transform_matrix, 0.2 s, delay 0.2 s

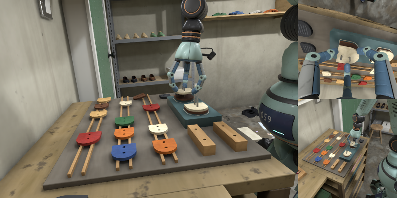R 338 -72 77, 16 4 -99, 30 95 9, 51, tips 0 -34 146, 31 17 146, -27 15 146. Base. Camera 525 537 229, -10 -96 -28, -99 12 -7
matrix: -0.940 0.300 0.162 0.338 0.310 0.950 0.039 -0.072 -0.142 0.087 -0.986 0.077; gripper: 0.051; thumb: 0.000 -0.034 0.146; index: 0.031 0.017 0.146; middle: -0.027 0.015 0.146
base: 0.000 0.000 0.000

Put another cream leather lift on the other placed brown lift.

matrix: -0.940 0.301 0.162 0.339 0.311 0.950 0.038 -0.072 -0.142 0.086 -0.986 0.067; gripper: 0.036; thumb: 0.001 -0.019 0.142; index: 0.012 0.002 0.138; middle: -0.015 0.008 0.141
